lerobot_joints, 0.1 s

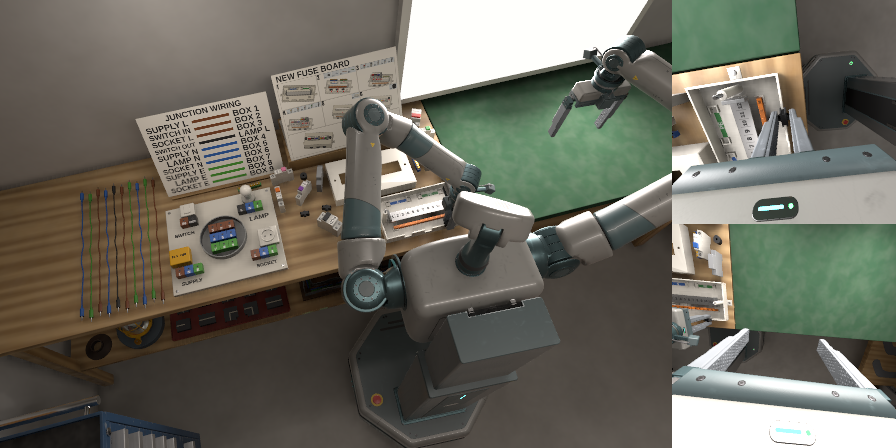R joints -4 120 25 112 -54 95 -148, 415 -451 351, 0 0 -100, 0 -100 0, 128. L joints 110 -8 -111 120 -83 61 35, 343 -116 40, 0 1 -100, -100 -5 0, 20. Torso joints 618. Base. Camera -302 347 1408, 46 -6 -88, -19 -98 -3
{"right_j1.pos": -4.1, "right_j2.pos": 120.5, "right_j3.pos": 25.4, "right_j4.pos": 111.7, "right_j5.pos": -54.2, "right_j6.pos": 95.5, "right_j7.pos": -148.4, "right_grip.pos": 100, "left_j1.pos": 109.6, "left_j2.pos": -7.9, "left_j3.pos": -111.0, "left_j4.pos": 119.7, "left_j5.pos": -83.4, "left_j6.pos": 60.7, "left_j7.pos": 35.3, "left_grip.pos": 16, "t1.pos": 617.6, "forward.pos": 0.0, "left.pos": 0.0, "turn_left.pos": 0.0}

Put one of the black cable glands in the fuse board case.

{"right_j1.pos": -4.3, "right_j2.pos": 120.6, "right_j3.pos": 25.5, "right_j4.pos": 111.3, "right_j5.pos": -54.1, "right_j6.pos": 95.6, "right_j7.pos": -148.7, "right_grip.pos": 100, "left_j1.pos": 108.5, "left_j2.pos": -8.2, "left_j3.pos": -112.3, "left_j4.pos": 119.4, "left_j5.pos": -84.9, "left_j6.pos": 59.8, "left_j7.pos": 35.7, "left_grip.pos": 0, "t1.pos": 616.2, "forward.pos": 0.1, "left.pos": -0.1, "turn_left.pos": 0.0}
